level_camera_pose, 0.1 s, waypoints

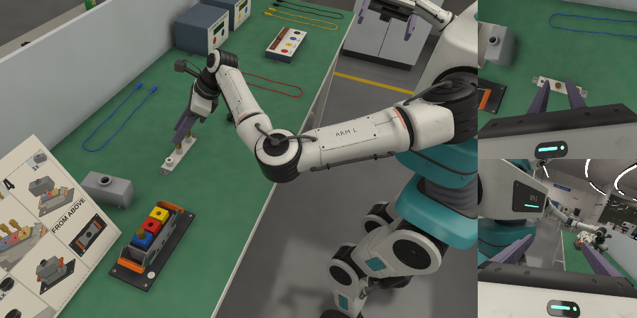R 439 445 985, -39 7 -92, -91 -14 38, 128. L -142 675 753, -48 88 -1, 0 0 100, 40. Base. Camera 753, 3 71 70, 100 -4 0
R610611496461507408409486538128 L464669438452588499500500600040 B500500500

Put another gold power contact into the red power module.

L465671439
